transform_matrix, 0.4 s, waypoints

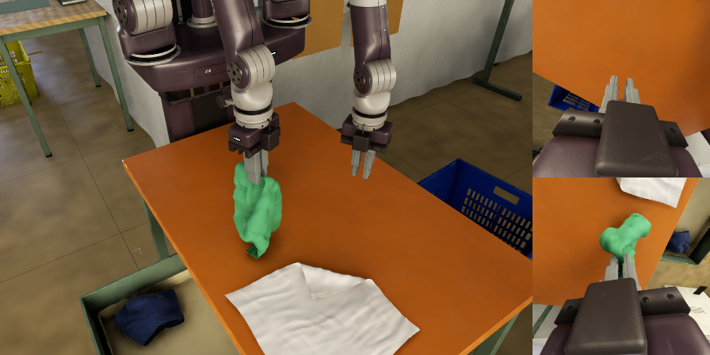R 426 -138 977, 1 0 -100, 34 -94 1, 10. L 473 104 912, 0 0 -100, -87 -50 0, 15. Base. Camera 992 -461 1481, -67 41 -62, 54 84 -3
right matrix: 0.939 0.343 0.011 0.426 0.343 -0.939 -0.003 -0.138 0.010 0.007 -1.000 0.977; gripper: 0.010
left matrix: 0.500 -0.866 0.001 0.473 -0.866 -0.500 -0.002 0.104 0.003 0.000 -1.000 0.912; gripper: 0.015
base: 0.000 0.000 0.000

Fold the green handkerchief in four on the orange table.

right matrix: 0.982 0.189 0.001 0.369 0.189 -0.982 0.003 -0.059 0.002 -0.003 -1.000 0.975; gripper: 0.008
left matrix: 0.497 -0.868 0.002 0.473 -0.868 -0.497 -0.006 0.104 0.006 0.002 -1.000 0.912
